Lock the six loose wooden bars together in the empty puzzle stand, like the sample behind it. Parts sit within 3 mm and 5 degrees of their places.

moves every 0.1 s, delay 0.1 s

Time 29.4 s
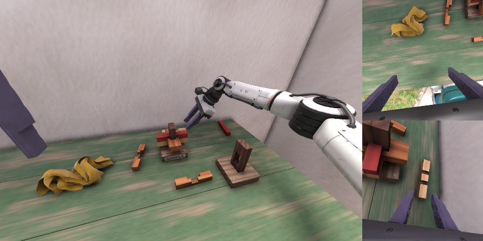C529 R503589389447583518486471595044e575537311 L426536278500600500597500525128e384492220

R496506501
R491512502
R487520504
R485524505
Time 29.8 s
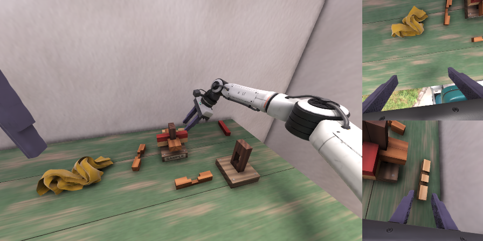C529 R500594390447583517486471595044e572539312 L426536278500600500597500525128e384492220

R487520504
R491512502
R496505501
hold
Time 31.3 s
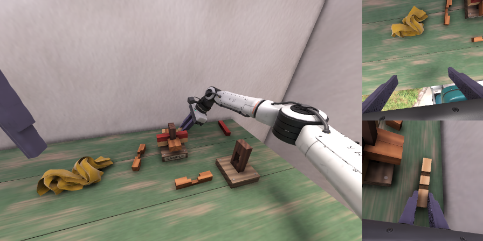C529 R496600391447583517486471595023e568542314 L426536278500600500597500525128e384492220

R513480499499500500500
R526477498498499500500
R541479497497498499500
R553484494496497499500
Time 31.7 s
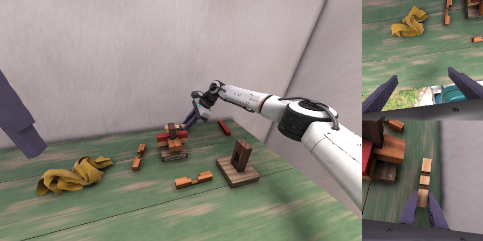C529 R504591390447583515484473595023e573538312 L426536278500600500597500525128e384492220

R558487492495496499500
R559489489495496499500e521492492
R558491482495497499500
R556492476495497499500
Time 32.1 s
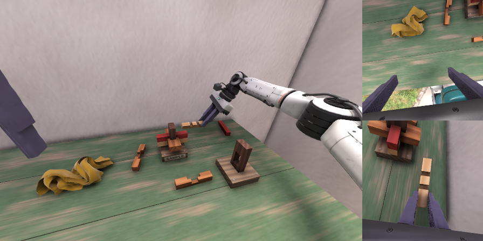C529 R533585385448585506479480596023e585535308 L426536278500600500597500525128e384492220

R554494471494496498500
R553495467494495498500
R552497464494496498500
R550498462494496499500
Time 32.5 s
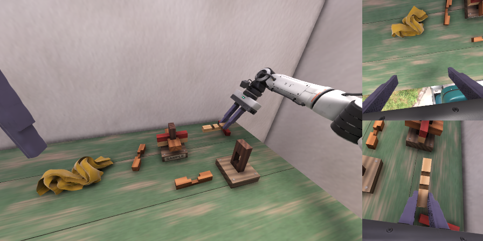C529 R553583373449586497474487596023e600535299 L426536278500600500597500525128e384492220

R544500457494496499500
R539502452495496498500
R535504450495496498500
R529505451495496499500
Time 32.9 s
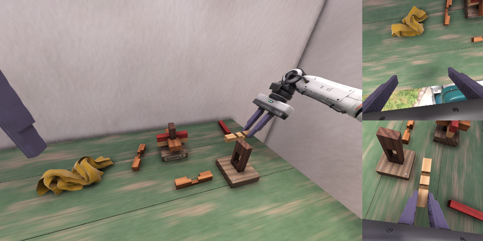C529 R572584353452587489468495595023e615538286 L426536278500600500597500525128e384492220

R518506459495497499500
R508506470
R499505483498499499500
R495504493
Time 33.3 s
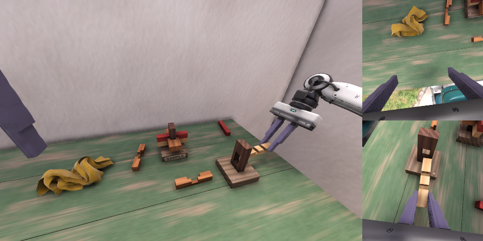C529 R579586337453587483465500594023e622541276 L426536278500600500597500525128e384492220

R495502498
hold
R499500500500500501500
hold
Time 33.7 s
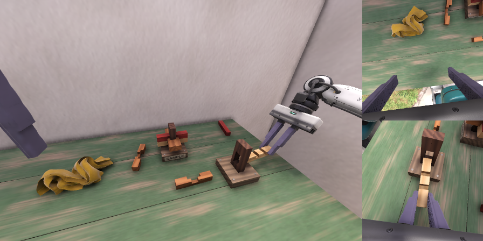C529 R577587336454587482465501594023e622541276 L426536278500600500597500525128e384492220

hold
hold
R498499500
R496499500
R494499499
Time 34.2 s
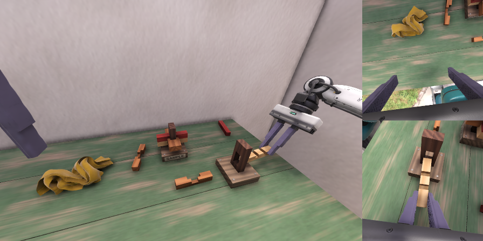C529 R577587336453586482465501594023e622541276 L426536278500600500597500525128e384492220

R495500499
R496500500
R497500501
R497500500500501500500
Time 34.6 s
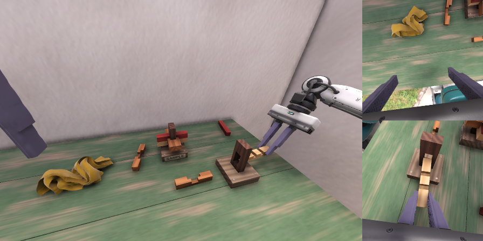C529 R575587336453586482465501594023e622541276 L426536278500600500597500525128e384492220

R498500498500502500500
R498500496500504500500
R498500495500504500500
R498500496500504500500
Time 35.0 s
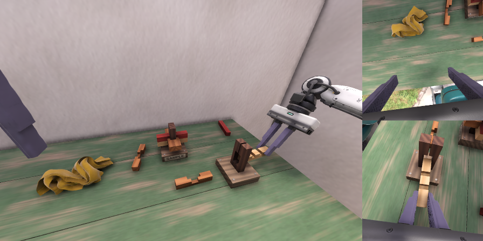C529 R574587335453587484468501595023e623541274 L426536278500600500597500525128e384492220

R498499496500504500500
R497499495500504500500
R496500495500503500500
R496500496500502500500
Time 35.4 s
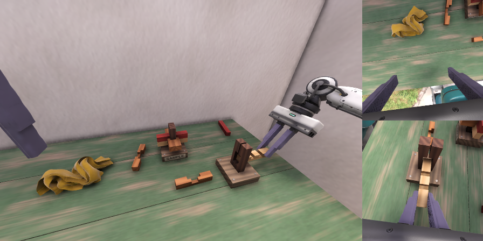C529 R572587333452587487474500597023e625542271 L426536278500600500597500525128e384492220

R496500497
R496500498499501501500
R495501498
R494501499500500500500
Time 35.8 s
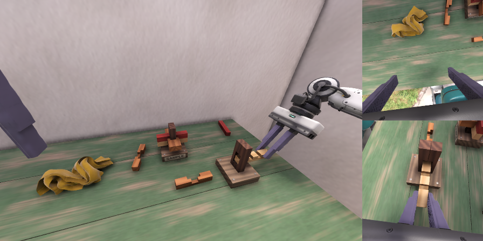C529 R570587332451586487476501597023e625542270 L426536278500600500597500525128e384492220

R494500499
R494500498
R495500498
R495500499
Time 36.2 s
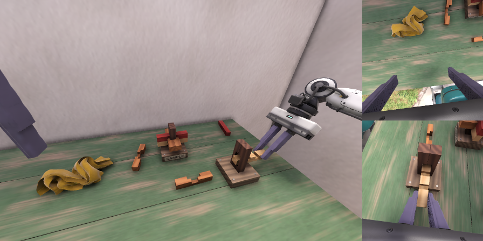C529 R568587331452587487476501597023e625542270 L426536278500600500597500525128e384492220

R494500499
R494500499
R495500499
R495500498
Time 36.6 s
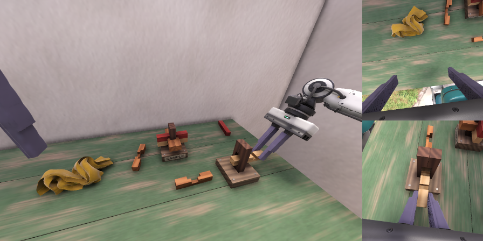C529 R565587331452587487476501597023e625542271 L426536278500600500597500525128e384492220

R494500498
R494500499
R495500499
R495500498
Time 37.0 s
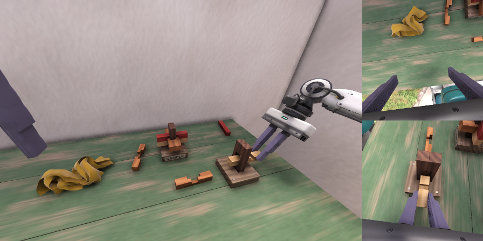C529 R563587330452587487476501597023e625542271 L426536278500600500597500525128e384492220

R494500498
R494501499
R495501499
R495500499
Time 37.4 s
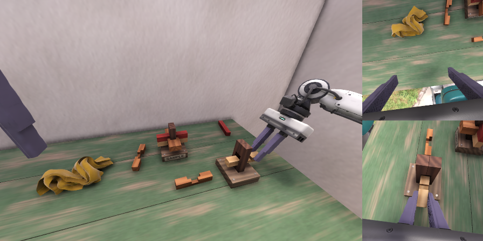C529 R561587329452587487476501597023e625542271 L426536278500600500597500525128e384492220

R495500498e499497500
R494500498e500496499
R494500499
R495501499
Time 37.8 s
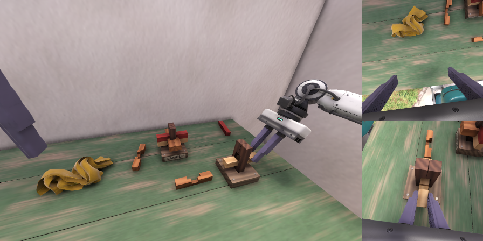C529 R558587329452587487476501597023e625541271 L426536278500600500597500525128e384492220

R497503499
R498503499
hold
hold
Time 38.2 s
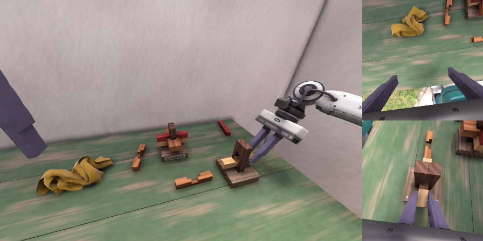C529 R557588328451586487476501597023e625541271 L426536278500600500597500525128e384492220

R500501500500500500515
hold
hold
hold
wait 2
